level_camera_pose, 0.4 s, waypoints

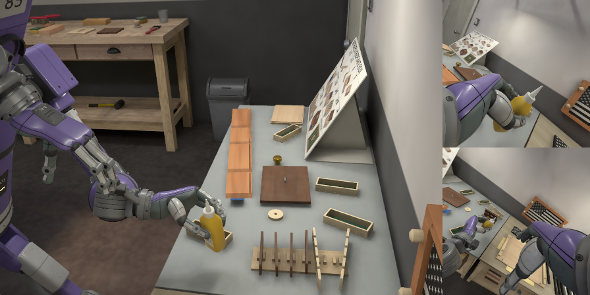R -253 348 586, 0 100 0, 98 0 -21, 96, tips 15 -12 123, 21 106 124, 4 106 125, -13 107 122. L -49 526 680, 71 36 -61, -69 20 -69, 28, tips 15 -22 125, 21 -65 125, 4 -67 125, -12 -67 121. Base. Camera 1507, -3 46 89, 100 6 0
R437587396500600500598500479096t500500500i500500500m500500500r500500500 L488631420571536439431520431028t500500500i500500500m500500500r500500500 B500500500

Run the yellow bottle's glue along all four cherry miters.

L486639417570527434432499427014t502486497i500509497m500501500r500501500
